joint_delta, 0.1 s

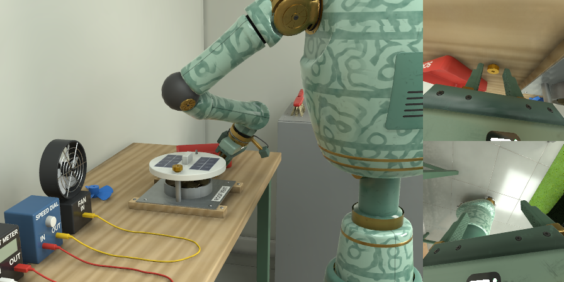R joints 7 -2 12 94 135 122 126, 373 -293 -9, 0 0 -100, 0 -100 0, 110. L joints 25 52 -71 114 40 -103 147, 344 323 23, 38 39 -84, -73 69 0, 42. Torso joints 475. Base. Camera -1179 735 545, 93 -24 -27, -25 -97 -1

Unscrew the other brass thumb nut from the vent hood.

R501500500499500500500500 L528541538531642535431500 B500500500
